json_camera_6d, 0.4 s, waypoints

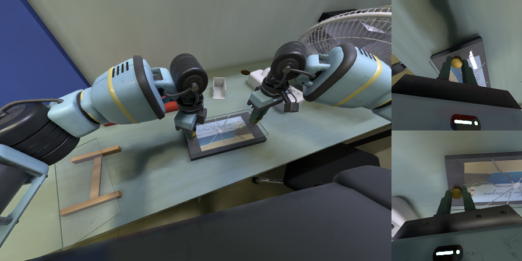R 225 -46 488, -1 59 81, -90 35 -26, 25. L -15 7 449, 1 59 80, 33 -76 56, 25. Base. Camera 1186, 0 -59 -81
{"right": {"position": [0.225, -0.046, 0.488], "rotation": [0.439, 0.727, -0.528, -0.899, 0.352, -0.262], "gripper": 0.025}, "left": {"position": [-0.015, 0.007, 0.449], "rotation": [-0.944, -0.263, 0.201, 0.331, -0.760, 0.559], "gripper": 0.025}, "base": [0.000, 0.000, 0.000]}

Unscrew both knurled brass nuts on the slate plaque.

{"right": {"position": [0.225, -0.046, 0.488], "rotation": [0.456, 0.721, -0.522, -0.890, 0.366, -0.272], "gripper": 0.018}, "left": {"position": [-0.015, 0.007, 0.449], "rotation": [-0.945, -0.260, 0.200, 0.328, -0.759, 0.562], "gripper": 0.018}, "base": [0.000, 0.000, 0.000]}
